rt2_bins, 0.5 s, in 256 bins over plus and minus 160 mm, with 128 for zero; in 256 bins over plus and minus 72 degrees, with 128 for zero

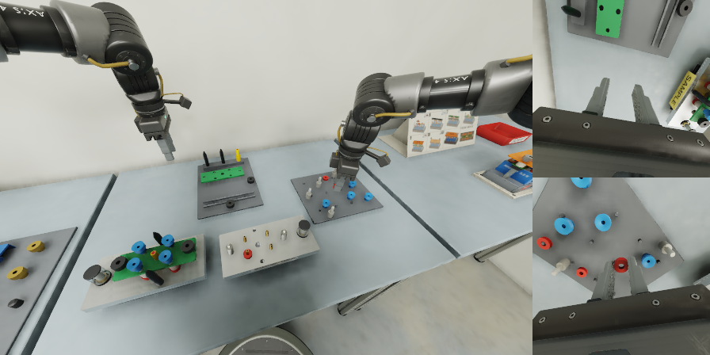R 549 -225 935, 1 0 -100, -97 25 -1, 21. L 570 300 1043, 0 0 -100, -96 -29 0, 36. Base. Head 1 43. Camera 134 1 1352, 73 2 -68, 2 -100 0

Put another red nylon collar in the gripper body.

0 69 190 154 128 129 132 254 128 128 128 128 128 128 172 128 128 128 128 128
